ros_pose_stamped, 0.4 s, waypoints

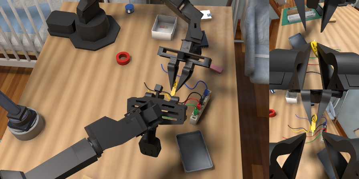R 446 102 160, 20 77 -61, 97 -10 20, 36. L 454 154 150, -10 -81 -58, -98 18 -8, 11. Camera 527 -341 833, -22 55 -81, 96 27 -8
right_pose: {position: {x: 0.4463, y: 0.1020, z: 0.1602}, orientation: {x: -0.635, y: -0.634, z: -0.382, w: 0.222}}
right_gripper: {position: 0.0361}
left_pose: {position: {x: 0.4541, y: 0.1540, z: 0.1495}, orientation: {x: 0.554, y: -0.694, z: 0.320, w: 0.331}}
left_gripper: {position: 0.0109}

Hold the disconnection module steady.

right_pose: {position: {x: 0.4589, y: 0.0916, z: 0.1515}, orientation: {x: -0.422, y: -0.787, z: -0.440, w: 0.097}}
left_pose: {position: {x: 0.4586, y: 0.1599, z: 0.1533}, orientation: {x: 0.545, y: -0.720, z: 0.291, w: 0.317}}
left_gripper: {position: 0.0064}
